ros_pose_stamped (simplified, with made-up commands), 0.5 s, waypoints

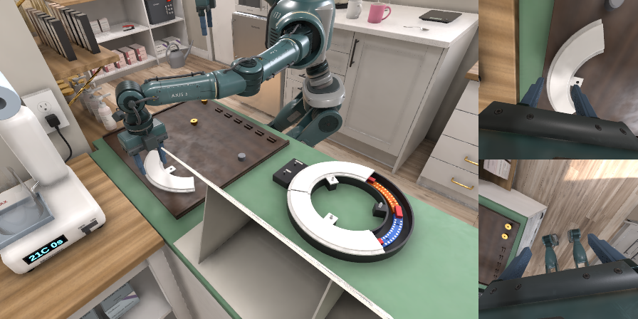R 416 -28 233, 0 0 -100, 0 -100 0, 110. L 459 660 63, 1 1 -100, -66 -75 -1, 55. Base. Camera 130 1200 559, 11 -75 -65, -99 -11 -5
right_pose: {position: {x: 0.4155, y: -0.0283, z: 0.2333}, orientation: {x: -1.000, y: 0.000, z: 0.000, w: 0.001}}
right_gripper: {position: 0.1100}
left_pose: {position: {x: 0.4587, y: 0.6597, z: 0.0630}, orientation: {x: -0.935, y: 0.354, z: -0.002, w: 0.004}}
left_gripper: {position: 0.0548}
base: {forward: 0.0000, left: 0.0000, turn_left: 0.000}

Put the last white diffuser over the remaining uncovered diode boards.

left_pose: {position: {x: 0.4557, y: 0.6574, z: 0.0286}, orientation: {x: -0.934, y: 0.358, z: -0.002, w: 0.004}}
